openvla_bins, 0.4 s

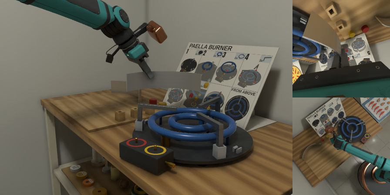R 13 -82 993, 54 75 39, -34 -23 91, 3. Camera 327, 0 -97 -25

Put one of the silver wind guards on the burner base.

145 167 89 128 90 120 0
